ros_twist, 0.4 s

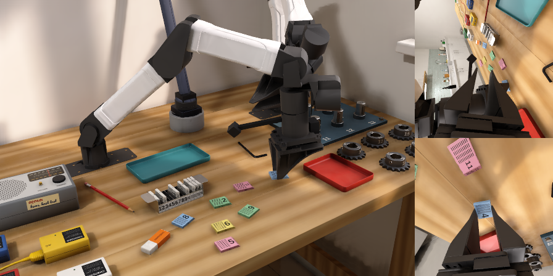R 391 7 829, 3 9 -100, -92 40 1, 27. L 280 28 951, 25 -87 -42, -10 41 -91, 24. Camera 1063 -596 1347, -76 48 -44, 54 84 -3

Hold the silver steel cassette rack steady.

right_twist: {linear: {x: -0.035, y: -0.114, z: 0.085}, angular: {x: 0.07, y: 0.00, z: -0.38}}
right_gripper: {position: 0.024}
left_twist: {linear: {x: 0.013, y: -0.078, z: -0.066}, angular: {x: 0.00, y: 0.01, z: 0.00}}
left_gripper: {position: 0.024}
